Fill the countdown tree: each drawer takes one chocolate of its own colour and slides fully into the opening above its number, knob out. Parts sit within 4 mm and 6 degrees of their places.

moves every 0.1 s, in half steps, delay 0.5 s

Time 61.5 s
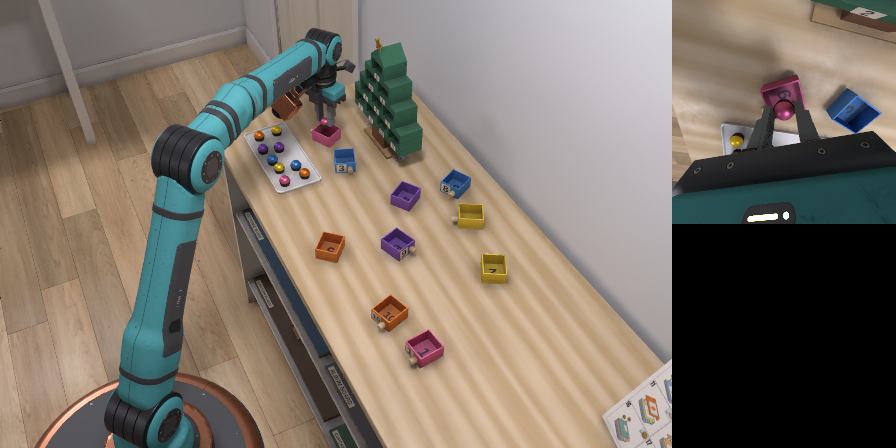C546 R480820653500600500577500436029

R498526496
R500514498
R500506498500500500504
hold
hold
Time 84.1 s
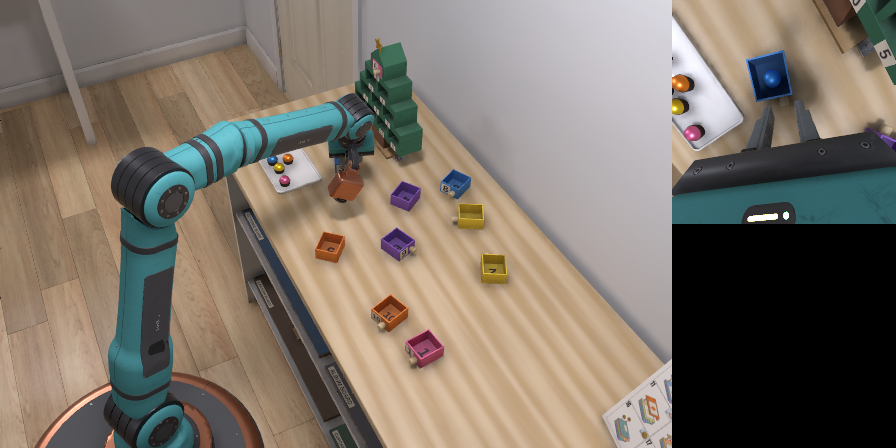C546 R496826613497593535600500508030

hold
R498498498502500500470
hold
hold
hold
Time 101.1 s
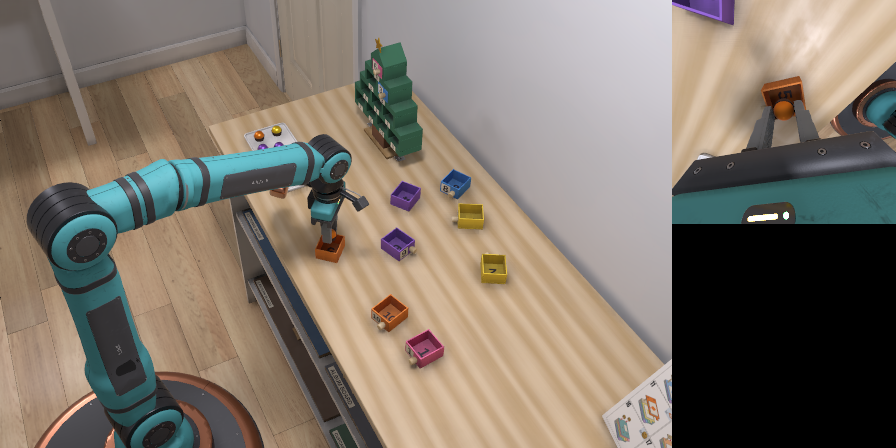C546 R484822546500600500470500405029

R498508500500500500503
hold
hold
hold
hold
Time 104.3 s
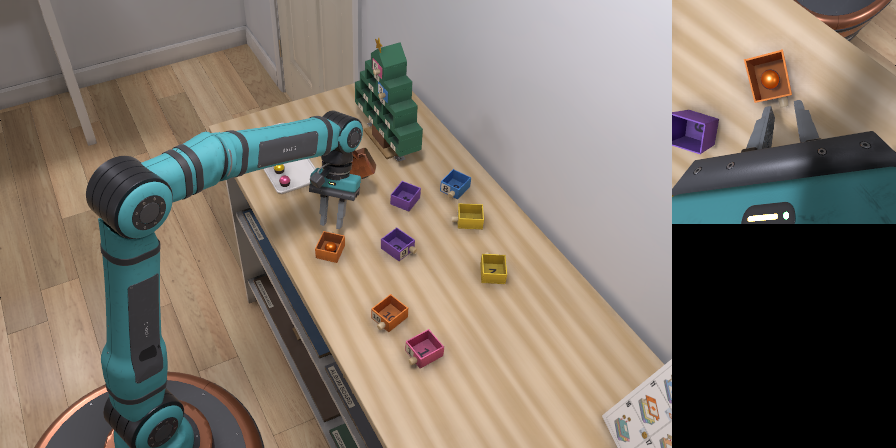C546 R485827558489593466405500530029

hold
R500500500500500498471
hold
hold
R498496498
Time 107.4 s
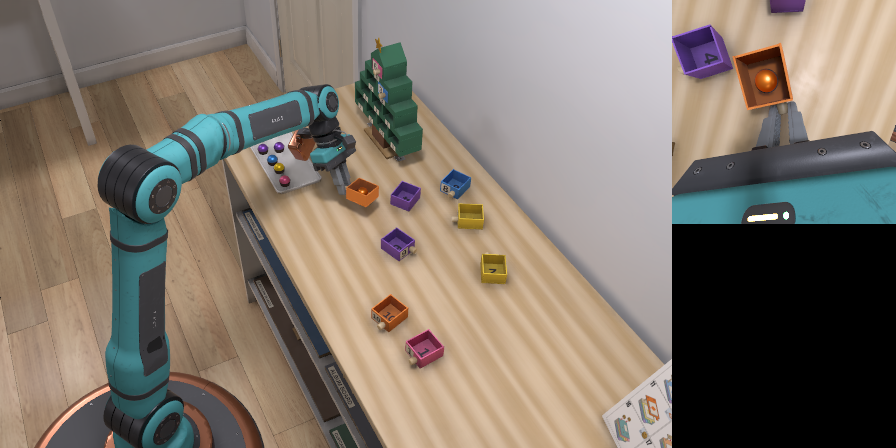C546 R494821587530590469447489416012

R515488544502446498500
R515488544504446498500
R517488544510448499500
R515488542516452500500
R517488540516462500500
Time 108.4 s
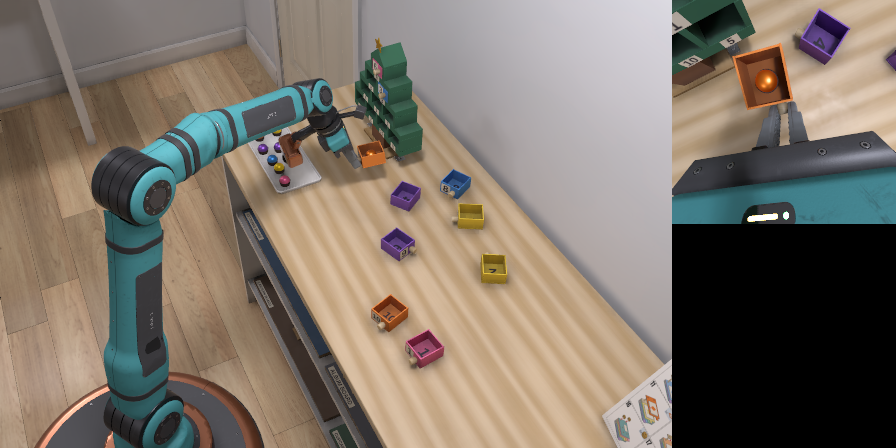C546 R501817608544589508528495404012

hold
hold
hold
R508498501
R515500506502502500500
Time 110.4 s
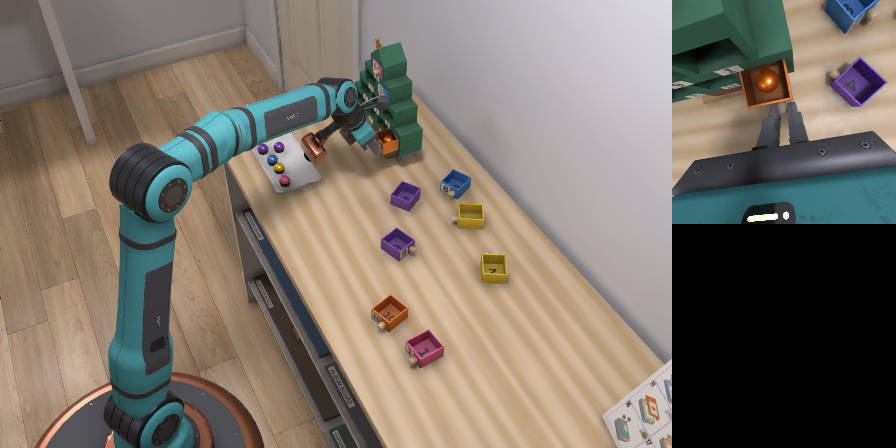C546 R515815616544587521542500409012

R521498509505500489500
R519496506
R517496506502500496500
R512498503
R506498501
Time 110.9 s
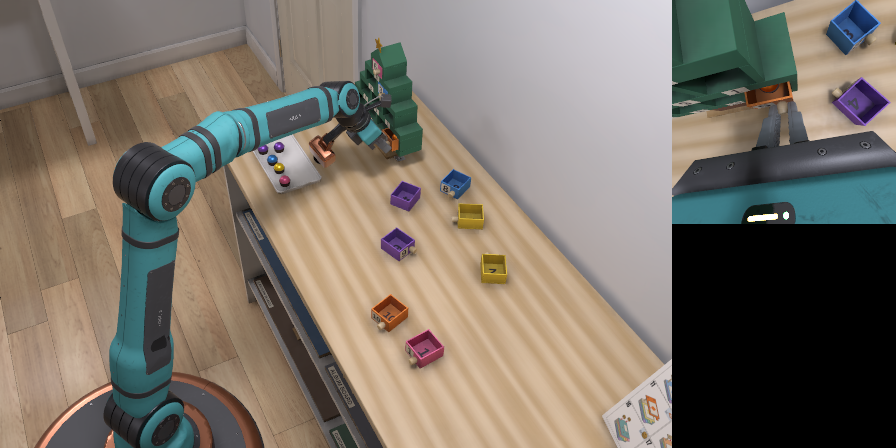C546 R520815619552582525543500410012

R502496500
hold
hold
R502498500500500500516
hold
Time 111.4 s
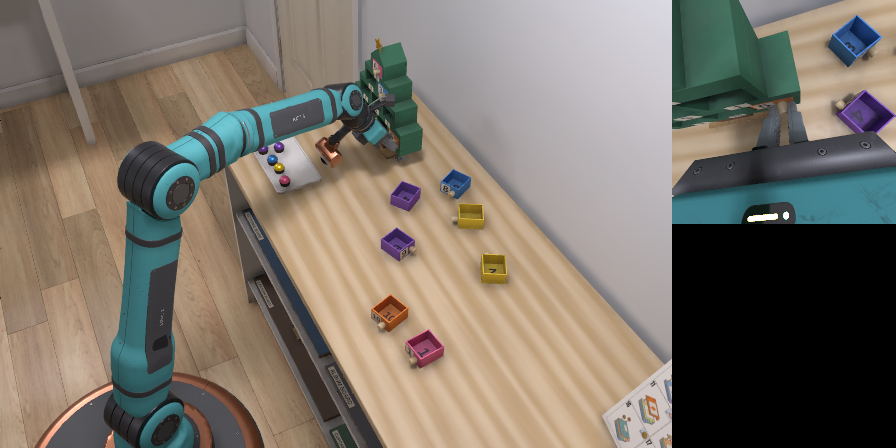C546 R524815621554580526543501410012

hold
R502498496
R495496493
R480494485
R454494480500506500500
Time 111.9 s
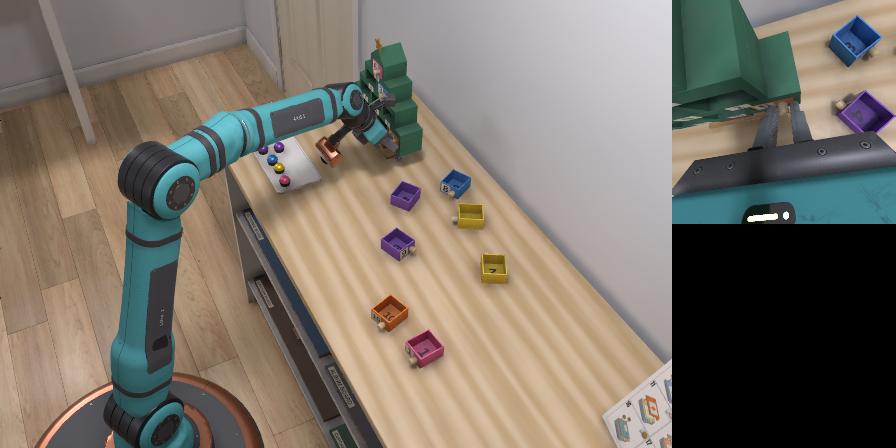C546 R524815621554580526543501410027

R424492477498516504500
R397500483496538514512
R378506493495564524500
R365514500496586532500
R360516507497598538500
R356516511503604541500
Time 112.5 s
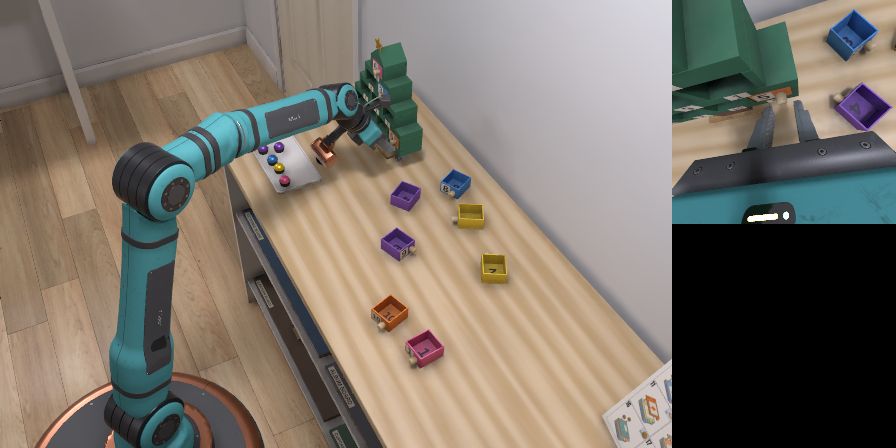C546 R517814618555580524540501408028

R355514513509606539500
R353516516516608536500
R354514521522608535500
R358512527529604530500
R364512528531600526500
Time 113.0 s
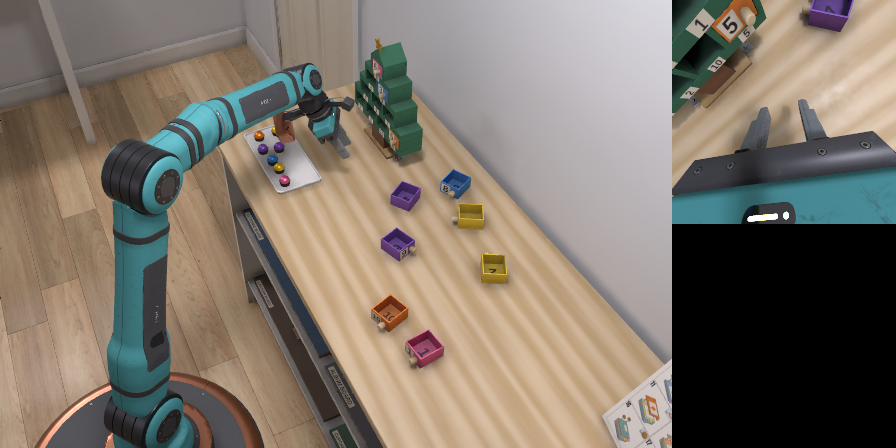C546 R488817619539592493478502402040

R382508526528584518500
R413506520521560513500
R448504512513534508500
R475500505
hold
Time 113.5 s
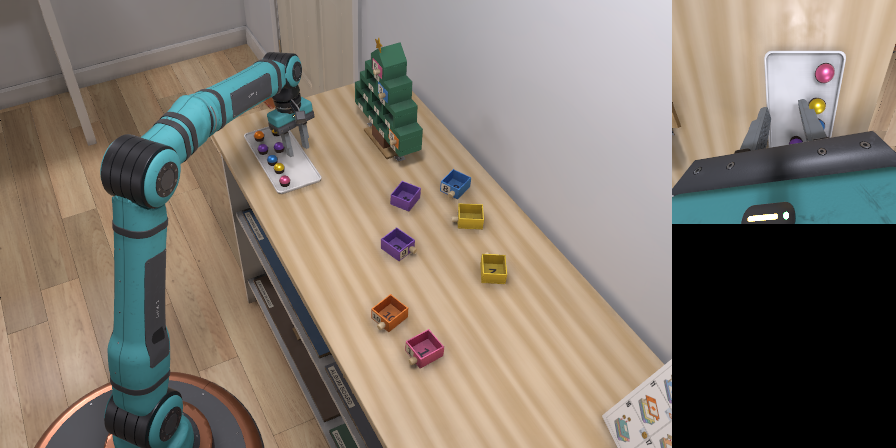C546 R456821624507599491413502450040

hold
R500498498500500500500
hold
hold
R500514498
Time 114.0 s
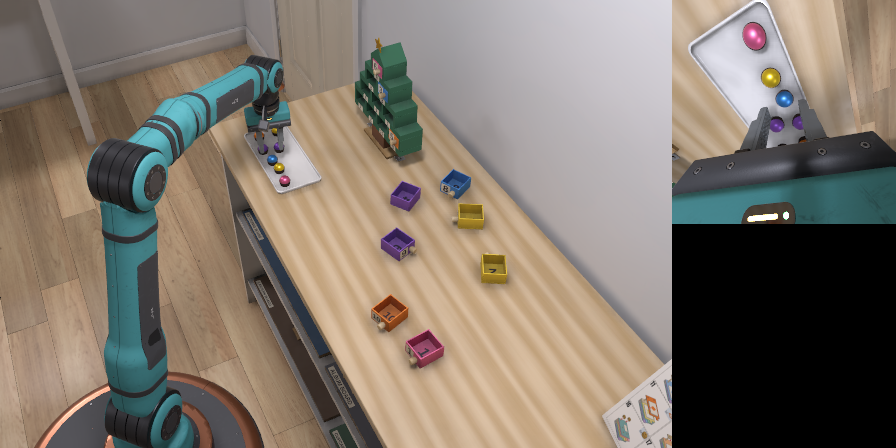C546 R444822627500600500403500477040

R500530496
R500542496
R500538498
R498528498
R498518498
hold
R500500498
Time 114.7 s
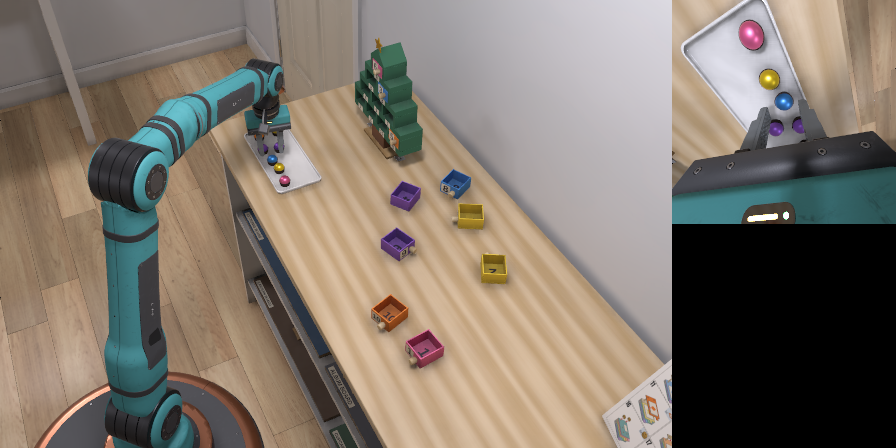C546 R444827627500600500403500477040

hold
R500498498500500500497
hold
R500496498500500500497
hold
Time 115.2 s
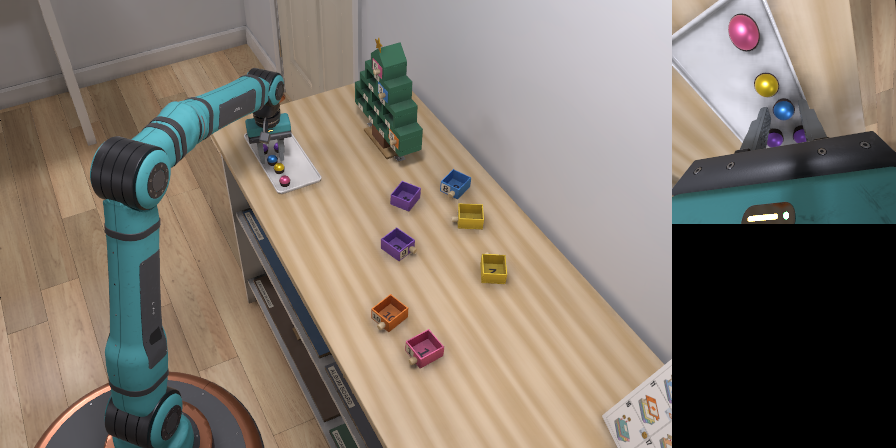C546 R444831627500600500403500477040

R500496496500500500497
hold
R500498498500500500497
hold
R500498498502500500497
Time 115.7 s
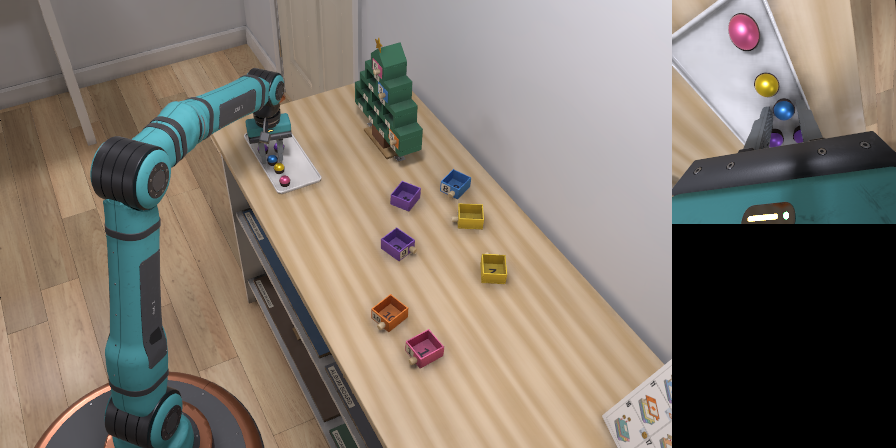C546 R444831627500600500403500477034

hold
hold
hold
R502484498500506500500
R506470497500518500500
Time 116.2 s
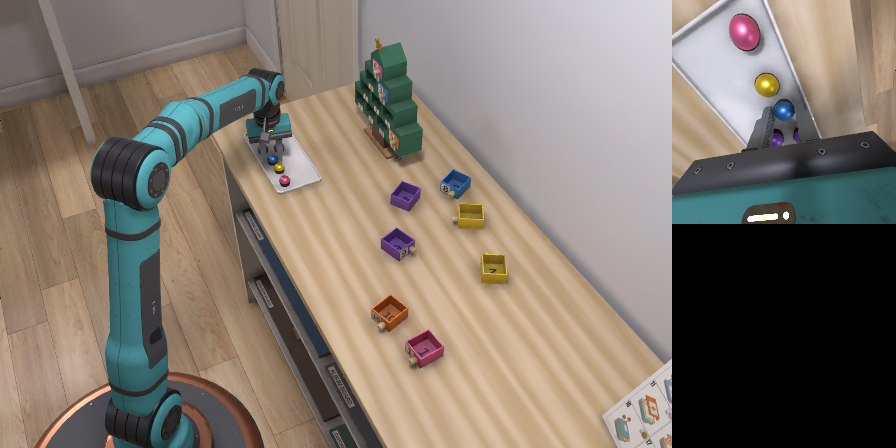C546 R444831627500600500403500477029

R525452495504550502500
R546442489508582503500
R573444481510606503500
R592452471508614501500
R613468461508616499500
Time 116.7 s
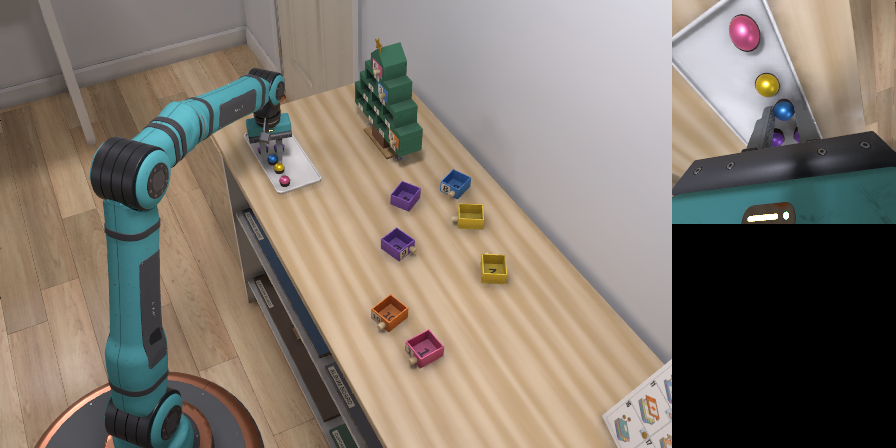C546 R444829627500600500402500480028

R626480455506616499500
R639490448506614499500
R650496446504610498500
R656500444504598498500
R657502449502586500500
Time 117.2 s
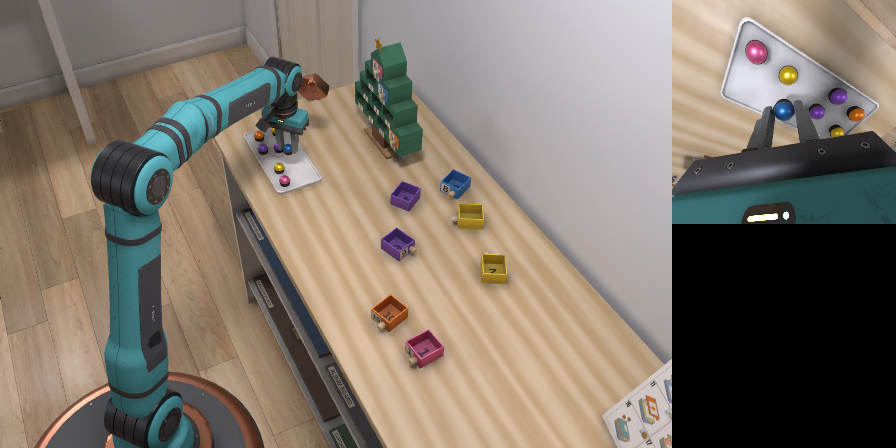C546 R461819623501600506416497554028

R659504453500572502500
R658506459498562504500
R660506463498556504500
R659504467498554504500
R661504471498552504500
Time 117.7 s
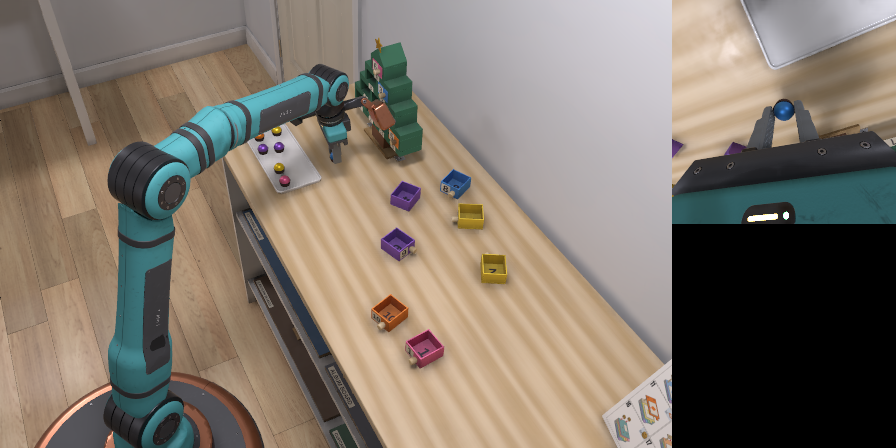C546 R494818611506600508482494598028

R660504475497550506500
R658504479495550505500
R649504482495548505500
R623502487497540506500
R590500491498530504500
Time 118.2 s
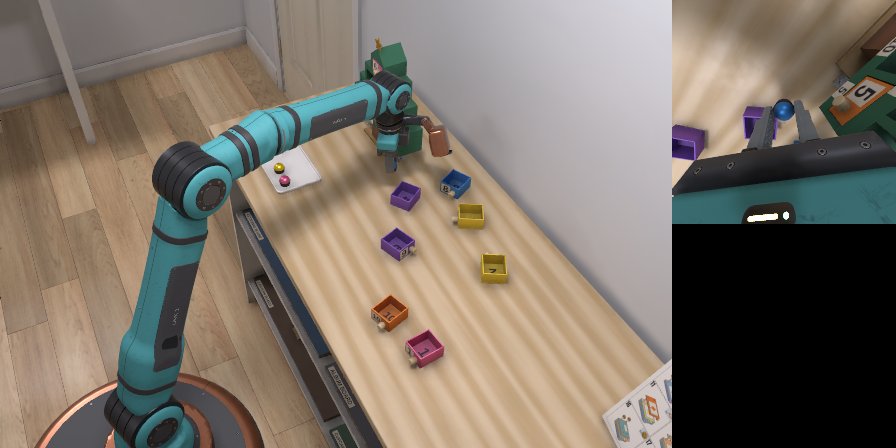C546 R530819603505600504528495596028

R549498496500516502500
hold
hold
hold
hold
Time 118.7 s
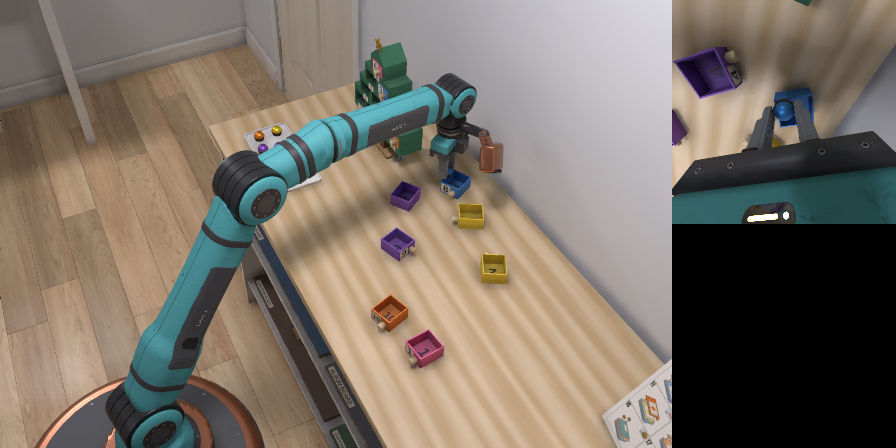C546 R561820600500600500559500581028

hold
hold
hold
hold
hold
R496514502
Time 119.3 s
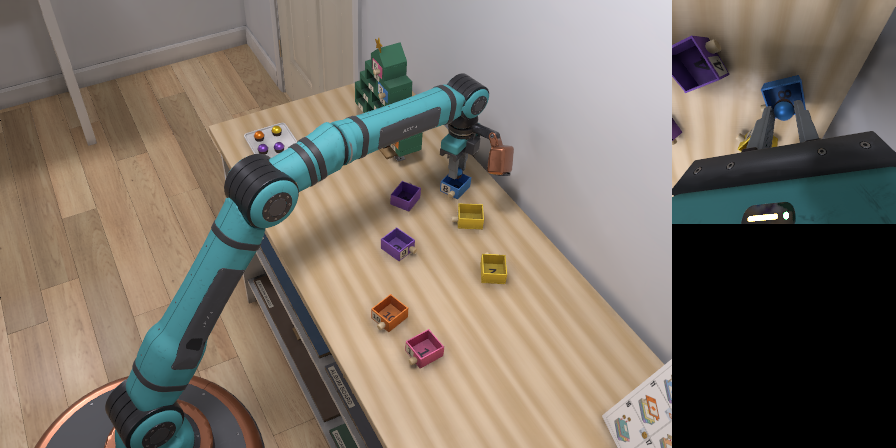C546 R563820600500600500561500579028

R496532502
R496546502
R498544500
R498536500
R498524500
R498514500
R498506500498500500504
hold
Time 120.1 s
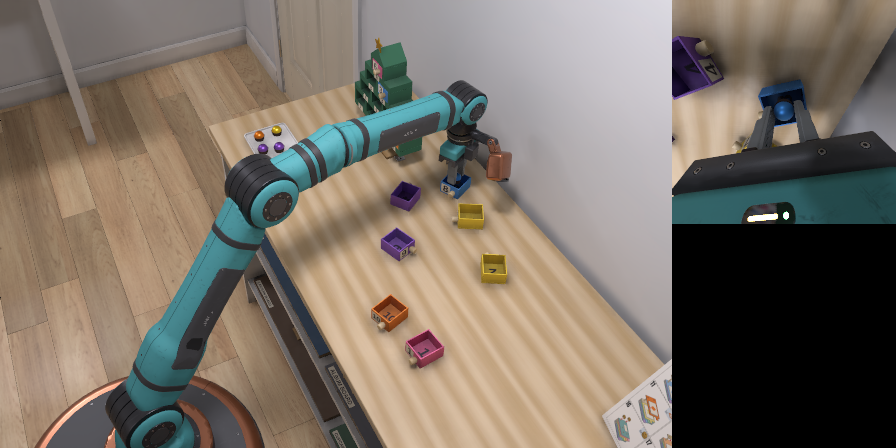C546 R563827600500600500561500579028

hold
hold
R498496498
hold
hold
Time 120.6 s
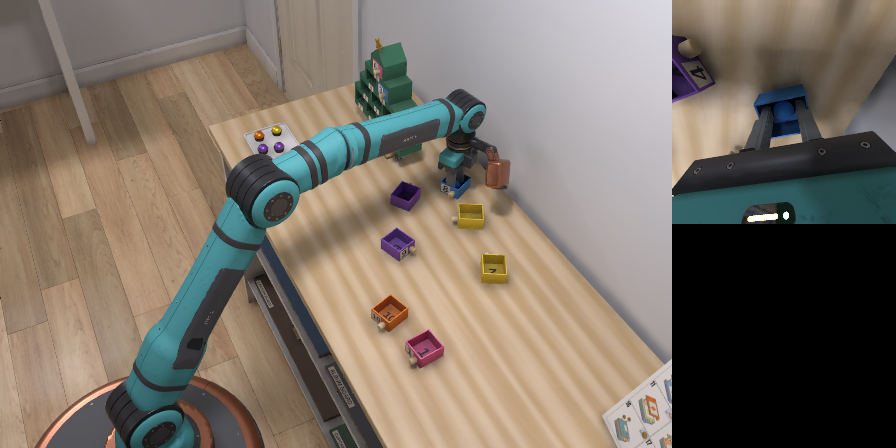C546 R563831600500600500561500579032

R498496498
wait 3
R498480498
R498464498502502500500
R496450498502508500500
R495452495504520502497
R491460491507546507500
R488470484515574510500
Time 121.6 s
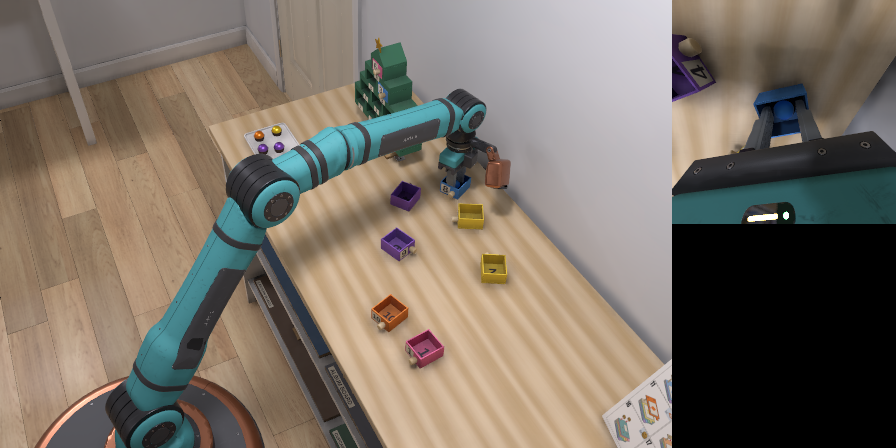C546 R563831600500600500561500579032

R485480478521600513500
R485486474525614511500
R487494474527618507500
R489498474528618501500
R489500473529614497500
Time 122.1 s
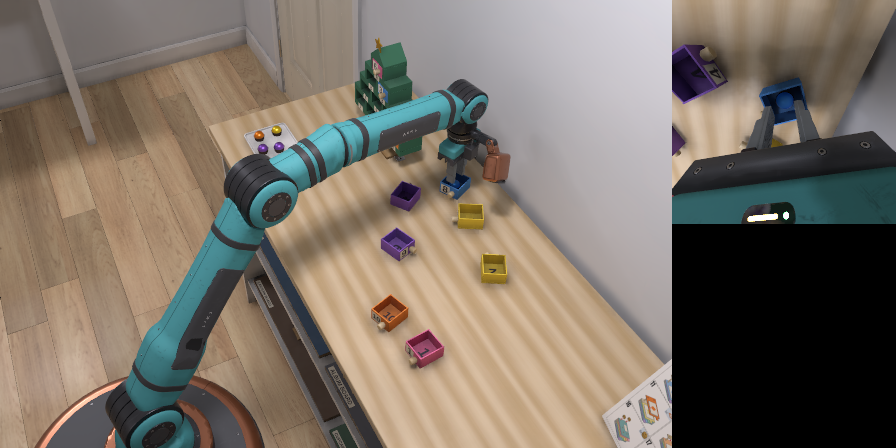C546 R562822599498600503574500567029

R491500471525606493500
R491500473519582494500
R491502475511554495500
R492502483504526497500
hold
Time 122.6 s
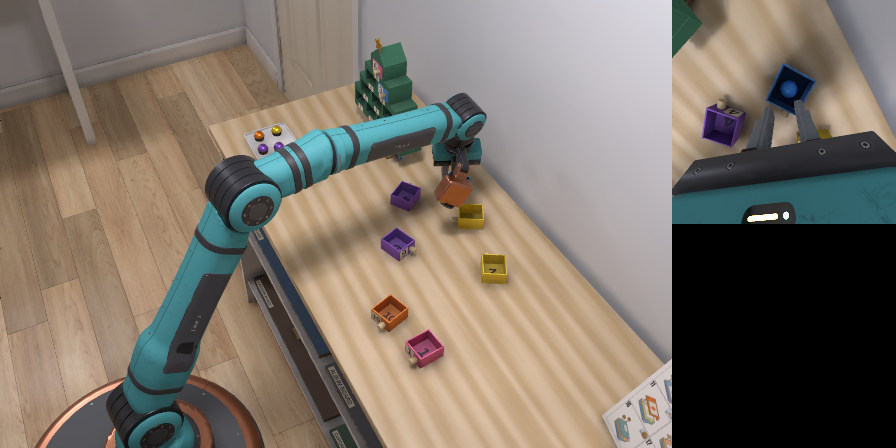C546 R560821593505597524599499485029

hold
hold
hold
hold
hold
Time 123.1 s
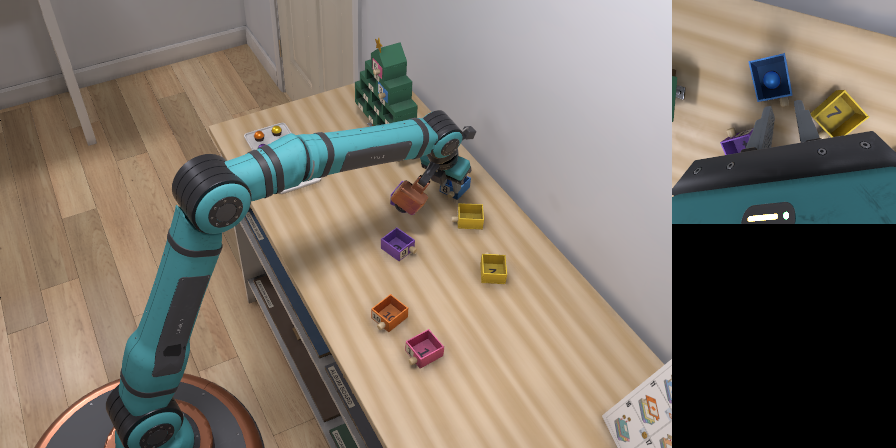C546 R558822588522593528579500439029

hold
R498496502
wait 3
R500516500500502500500
R502534502
R503548504
R503546506
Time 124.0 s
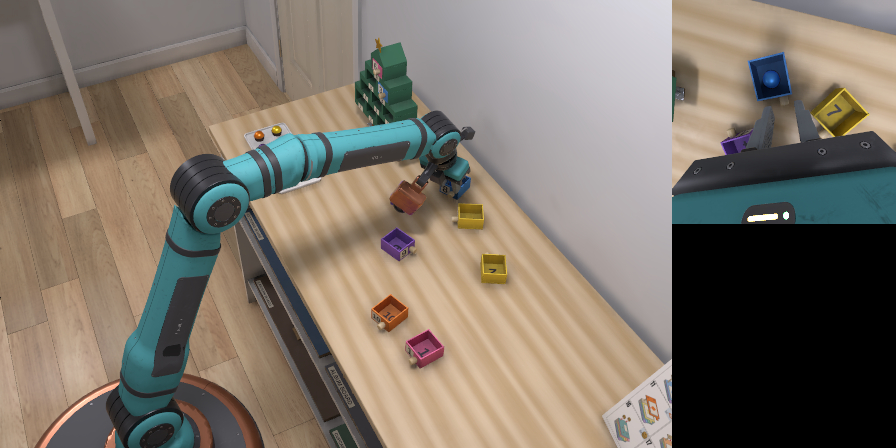C546 R558822588522593528579500439029

R502534504
R500522502
R500508502
hold
hold
R498498500500502500471
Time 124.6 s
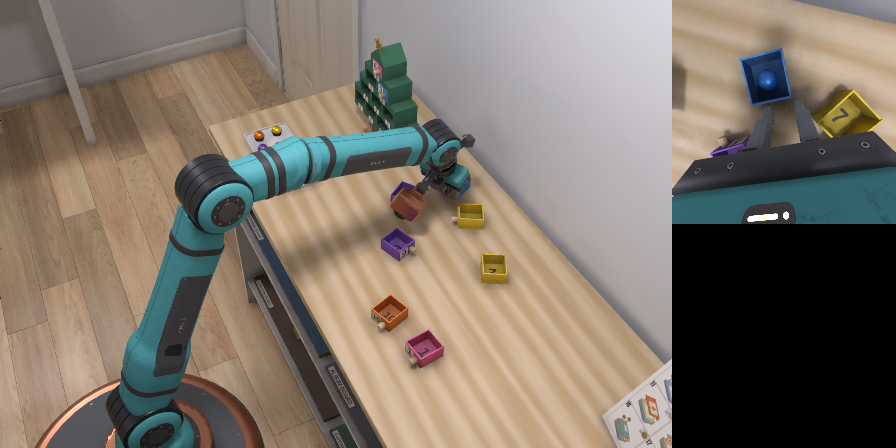C546 R559830589522593528579500438029

hold
hold
hold
hold
hold
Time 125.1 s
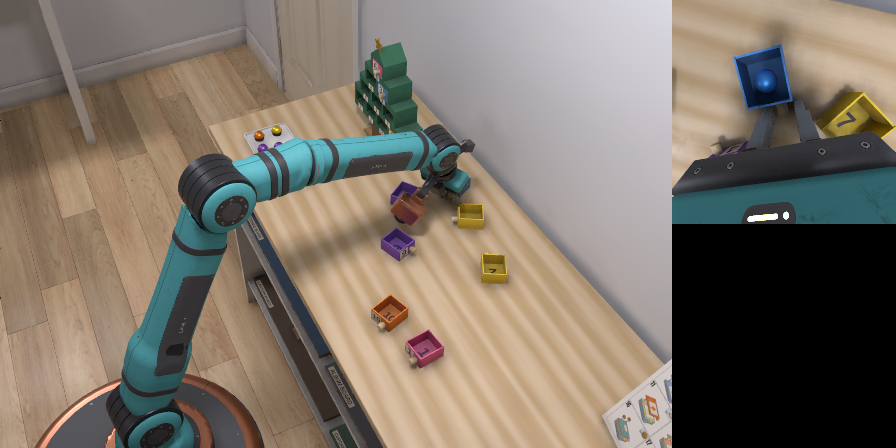C546 R559832589522593528579500438029

hold
hold
hold
hold
R494486499498490496500
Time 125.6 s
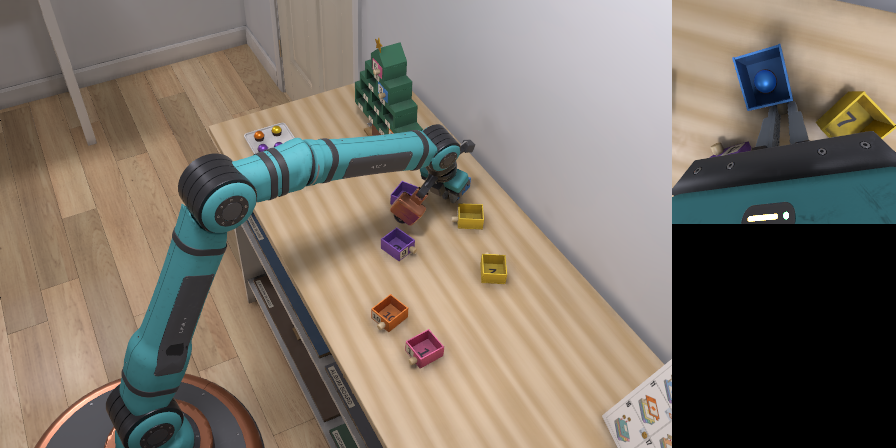C546 R559832589522593528578500438012

R492476499497480494500
R484466498493464489500
R480464500494454487500
R474466501495448487500
R470468500497450492500
R466472500498452496500
R464472502500452500500
R460474501502450500500
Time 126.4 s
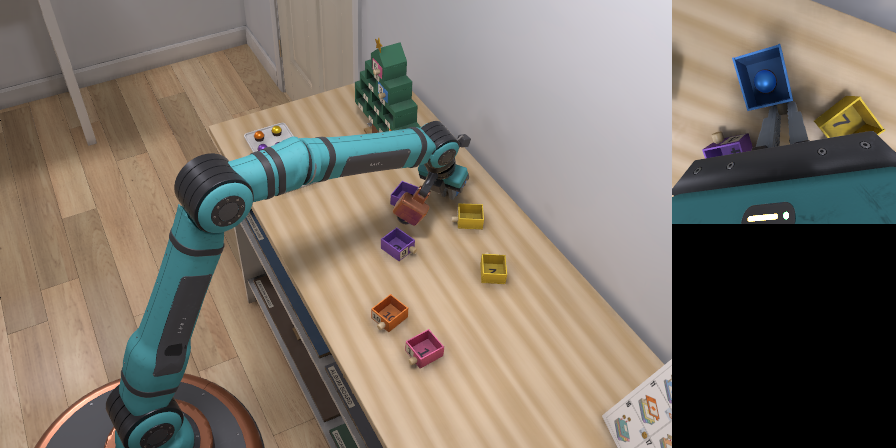C546 R557828589522593529588493454012

R458476501502450500500
R452476500502450500500
R450476500500448500500
R446478497500446500500
R442478497502444500500
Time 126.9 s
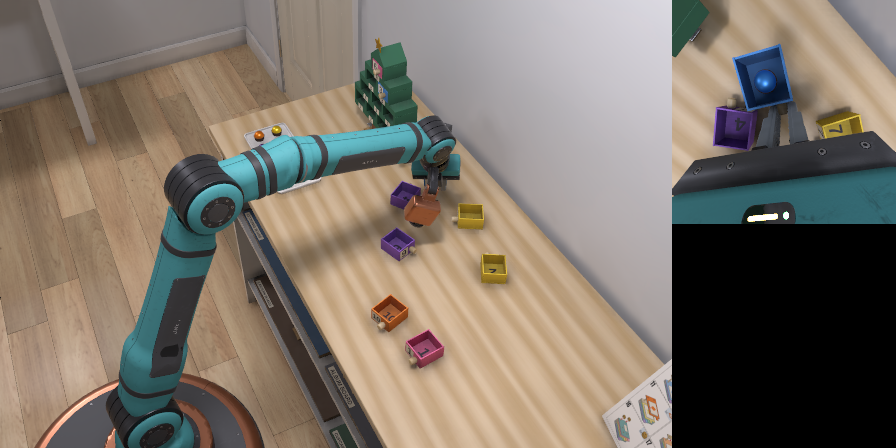C546 R550822590513593535599490491012

R438478496502442502500
R434478498502440502500
R432482498500438502500
R428482497500436500500
R426482495500436500500
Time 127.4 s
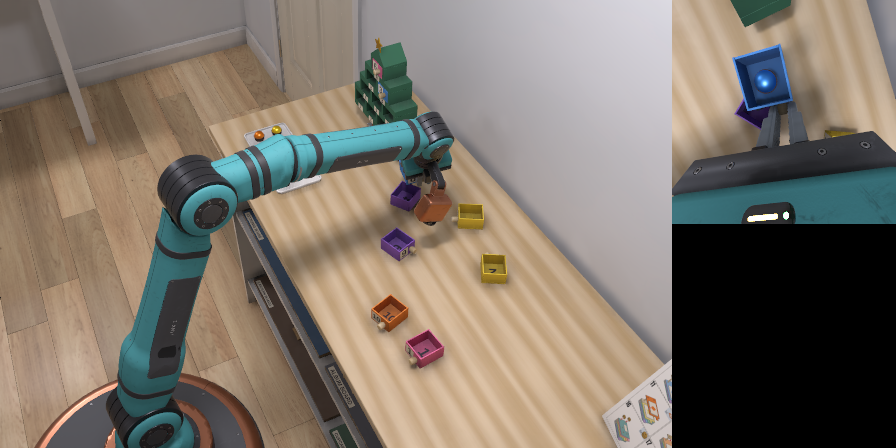C546 R539818589498592538594489532012

R426482493502434502500
R426482493502432502500
R424484495500430502500
R424484497500430502500
R426484497500430502500
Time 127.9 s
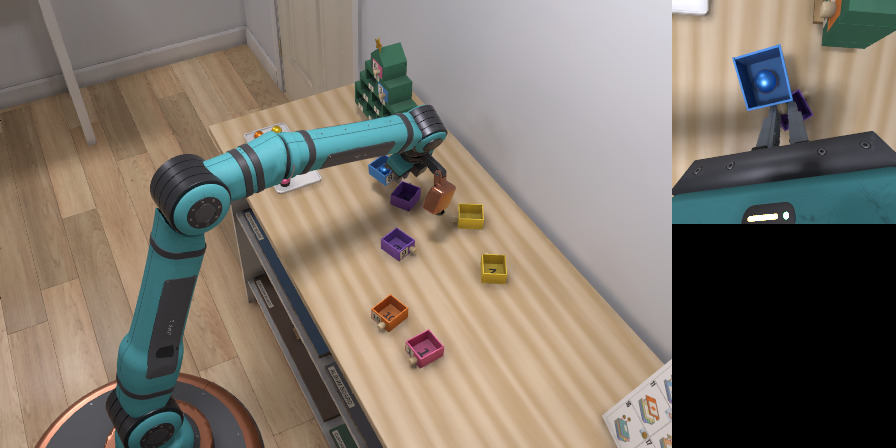C546 R524814589480592533568489572012

R428484497500430502500
R432484498500428502500
R434486500500428502500
R439486503500428502500
R443486505500428502500
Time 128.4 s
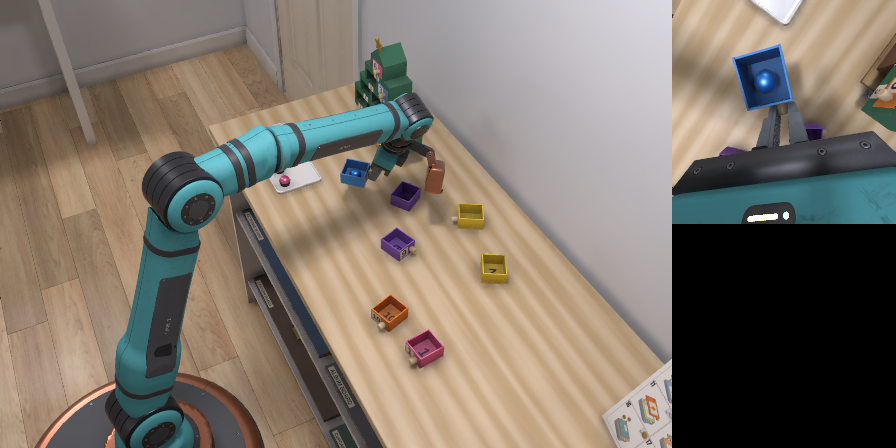C546 R507811588464592518521490597012

R447486506498428502500
R453486508498428502500
R456486513498430502500
R464486516500430502500
R470486518498430502500
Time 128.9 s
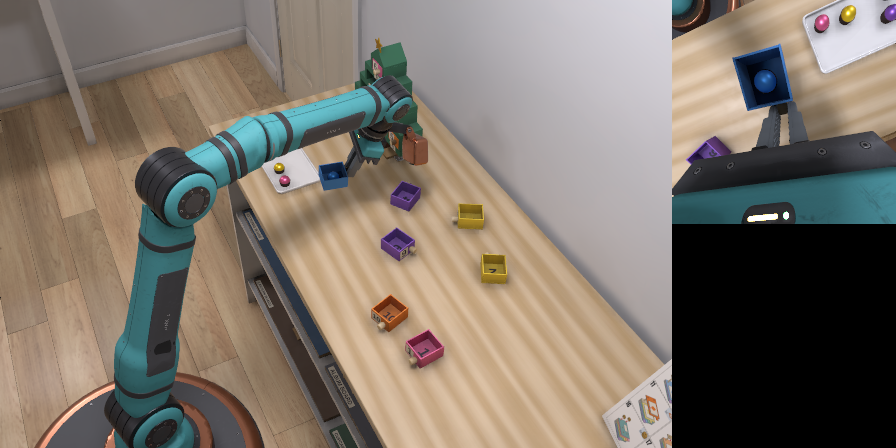C546 R493808588460591495465490593012

R475484523498430502500
R479484526498432502500
R484484530498432502500
R490484533498432500500
R494482535498434500500
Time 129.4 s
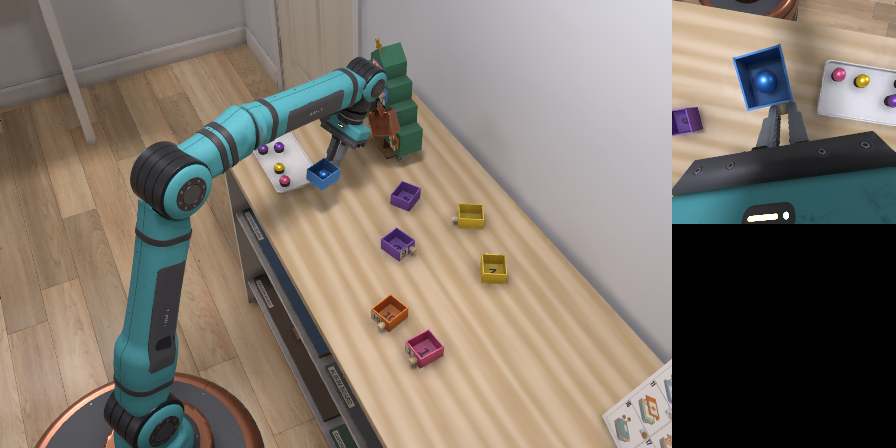C546 R484805591468591473421490560012

R495482538500434500500
R497480540500434500500
R499482542500434500500
R503480543498436500500
R507480545498436500500
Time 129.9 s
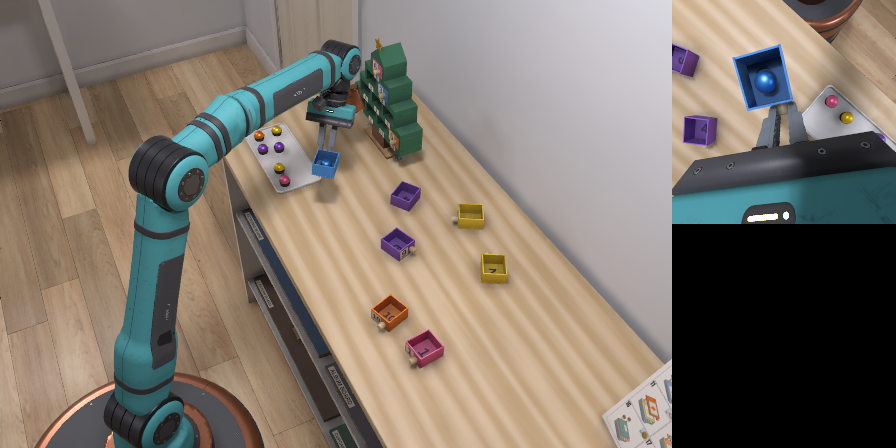C546 R480802599486590458401490511012

R508482547500436498500
R508482547500434498500
R510480548500434498500
R510480548500436500500
R512482548500436500500
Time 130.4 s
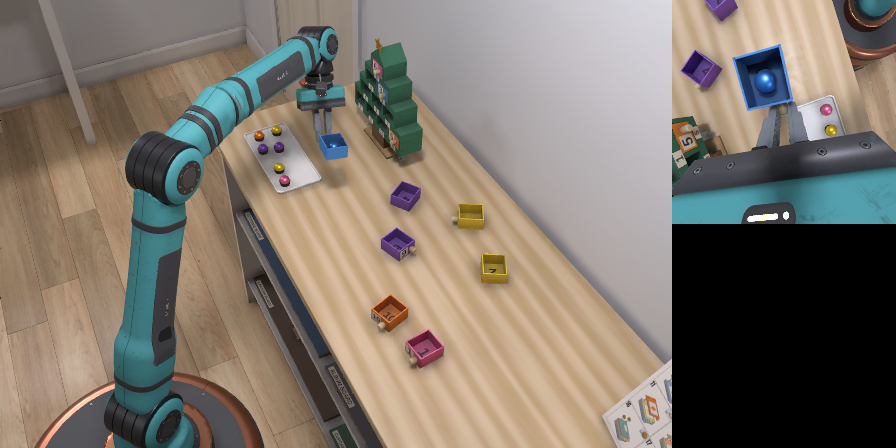C546 R480798609509590456409490461012

R512484548500436498500
R512482548500436498500
R515482546500436498500
R517484544500438498500
R517486542500438498500
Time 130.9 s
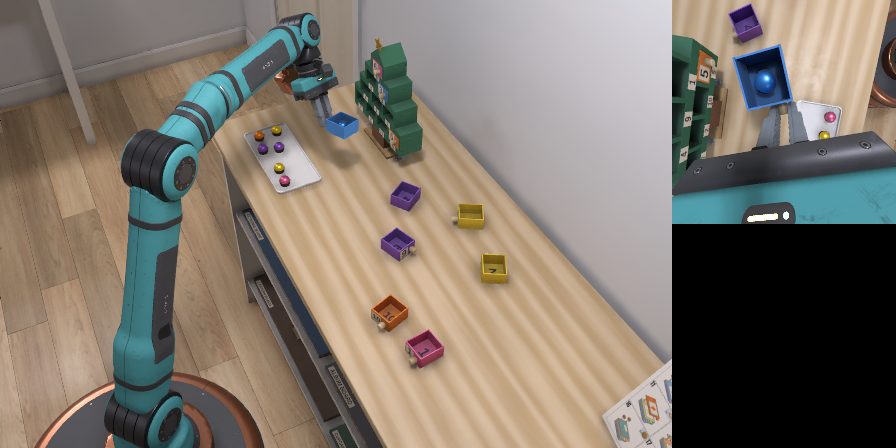C546 R483795620529589466439490421012

R515486540502440498500
R517486538504438498500
R518488536510440499500
R520490535516442502500
R522492531516454502500
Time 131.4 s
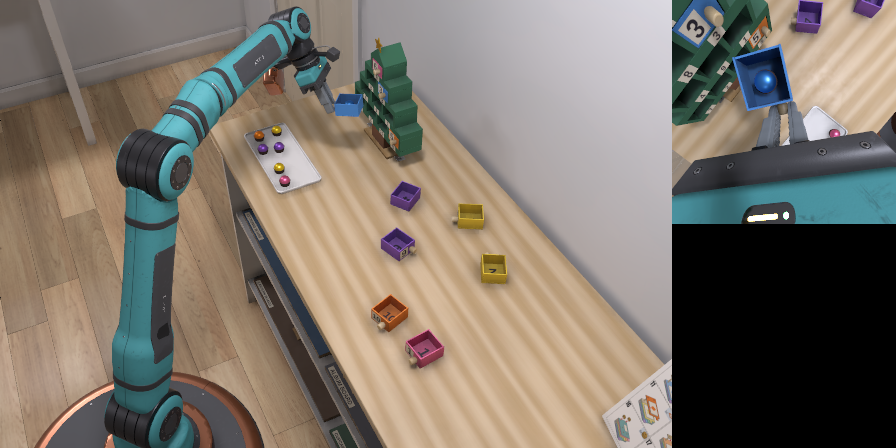C546 R486792631543589484485490402012

R521492523512468503500
R514494514508484501500
R506496503504494500500
hold
hold
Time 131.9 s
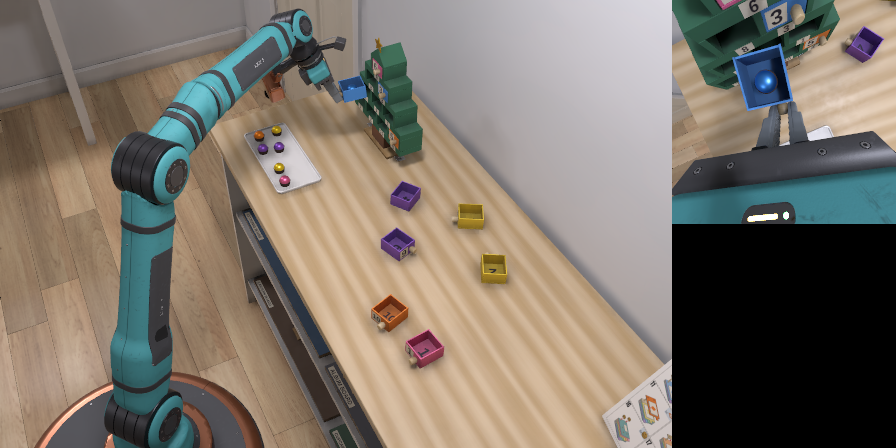C546 R491790640544589511529497404012

hold
hold
hold
R500498496
R502498496
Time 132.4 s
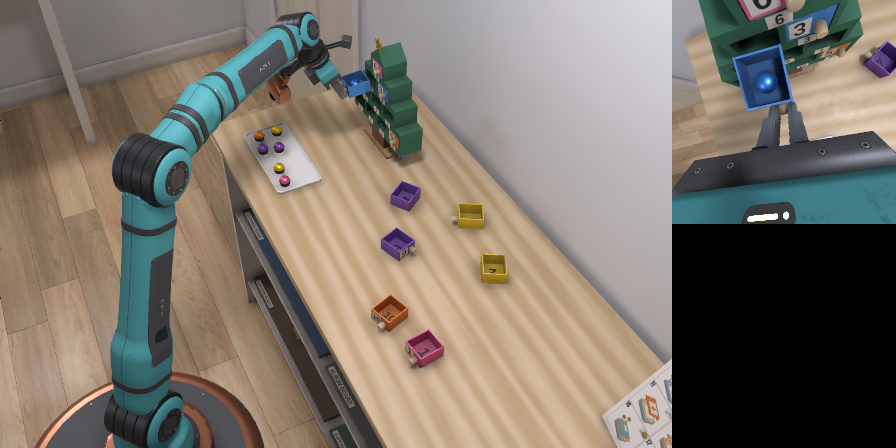C546 R492790642543589517536500407012

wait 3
R506496501
R514496504500502500500
R515498506
R513498506
R505500505
R503502504
R504500502500498502500
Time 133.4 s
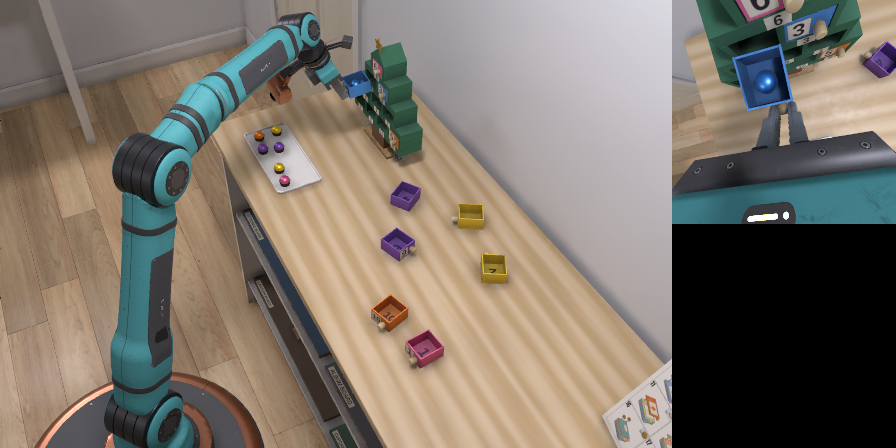C546 R493790642543589516536500407012

R510496501500496502500
R520488500502490500500
R528482499503488494500
R530484502505490491500
R528490505505496489500
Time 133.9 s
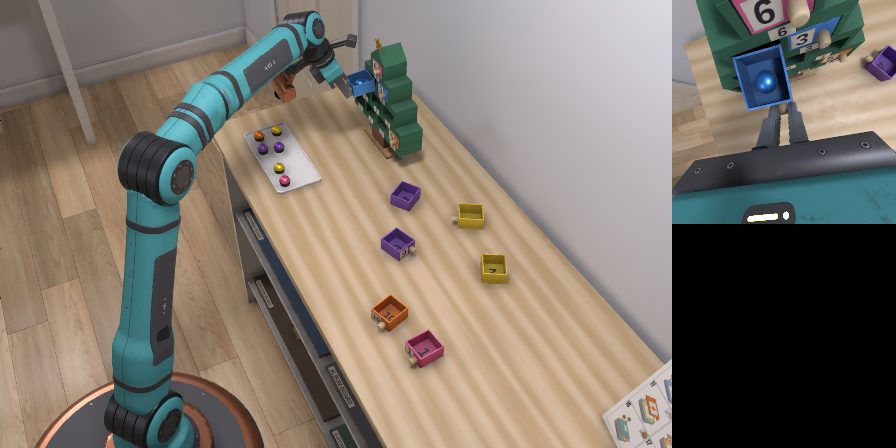C546 R495790644543589516535500406012

R527496509505498489500
R527496509505500489500
R525496509505500489500
R525496509508500487500
R523496509505500489500
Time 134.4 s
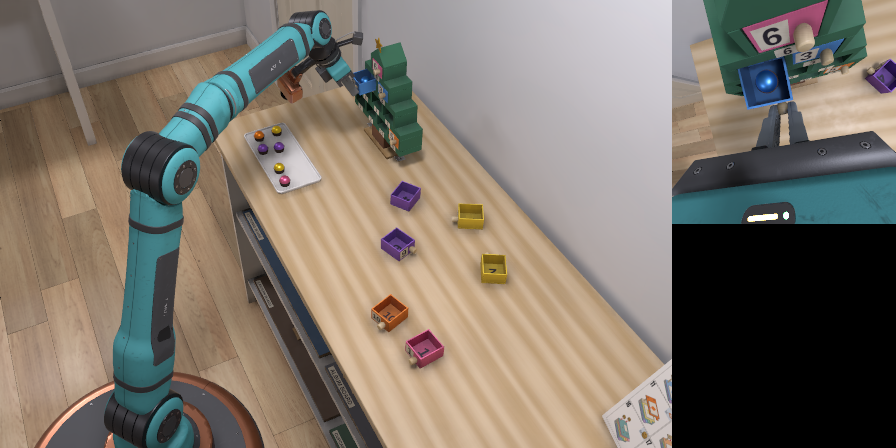C546 R500789645544588520542500409012

R523496509505500489500
R519496506
R518498504
R512498501
R508498501
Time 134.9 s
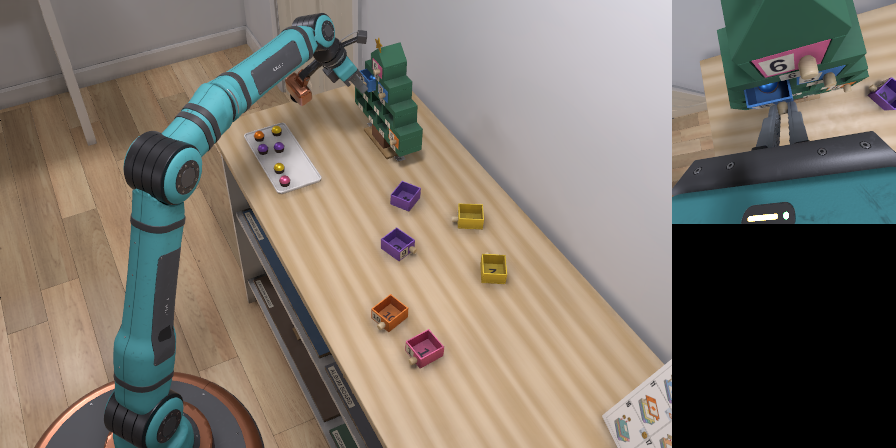C546 R506789648552582524542500409012

hold
hold
hold
R502496498502500500516
hold
